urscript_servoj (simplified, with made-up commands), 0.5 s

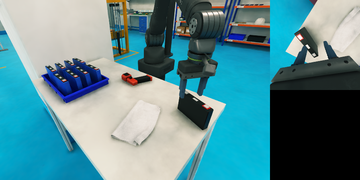R joints -52 39 76 0 65 -3, 389 462 145, 1 0 -100, 81 -58 1, 59. Camera 813 618 430, -58 -61 -54, -71 70 -4
servoj([-0.8990, 0.6813, 1.3287, -0.0055, 1.1268, -0.0496])
rq_move(117)

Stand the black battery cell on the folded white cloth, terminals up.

servoj([-0.9556, 0.6685, 1.3790, 0.0011, 1.0980, -0.2537])
